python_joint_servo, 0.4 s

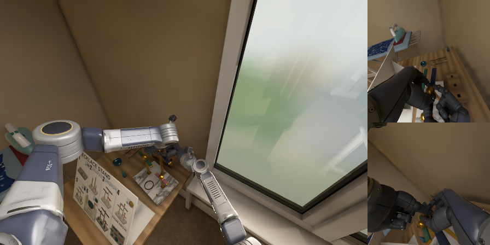R joints -24 25 0 61 77 -29 2, 572 162 980, -1 98 -21, 100 0 -1, 9, tips 14 30 124, 15 64 126, 7 45 62, -10 42 56, -22 42 51. L joints 24 85 -105 82 54 -90 146, 572 168 985, 25 -14 -96, -25 -96 7, 8, tips 17 -31 124, 16 -64 125, 7 -45 63, -10 -43 56, -22 -42 51. Torso joints 671. Base. Head 4 39. Camera 120 7 1543, 77 6 -64, 7 -100 0
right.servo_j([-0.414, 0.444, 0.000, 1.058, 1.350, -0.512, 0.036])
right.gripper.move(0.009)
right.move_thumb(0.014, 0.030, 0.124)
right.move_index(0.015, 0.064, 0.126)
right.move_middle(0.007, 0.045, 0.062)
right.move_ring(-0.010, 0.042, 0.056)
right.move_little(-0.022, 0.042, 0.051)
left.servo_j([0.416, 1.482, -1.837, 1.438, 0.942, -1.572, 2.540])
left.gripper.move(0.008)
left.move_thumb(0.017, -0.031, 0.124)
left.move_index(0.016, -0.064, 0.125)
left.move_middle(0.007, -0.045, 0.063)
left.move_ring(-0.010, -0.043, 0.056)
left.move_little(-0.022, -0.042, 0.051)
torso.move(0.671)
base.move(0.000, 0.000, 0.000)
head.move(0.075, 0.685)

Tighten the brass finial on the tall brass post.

right.servo_j([-0.626, 0.357, 0.122, 1.176, 0.838, -0.203, 0.543])
right.gripper.move(0.000)
right.move_thumb(0.020, 0.067, 0.106)
right.move_index(0.022, 0.028, 0.107)
right.move_ring(-0.011, 0.042, 0.056)
right.move_little(-0.021, 0.042, 0.051)
left.servo_j([0.505, 1.512, -1.877, 1.532, 0.896, -1.415, 2.370])
left.gripper.move(0.000)
left.move_thumb(0.018, -0.065, 0.108)
left.move_index(0.022, -0.030, 0.108)
left.move_ring(-0.010, -0.043, 0.055)
left.move_little(-0.021, -0.041, 0.051)
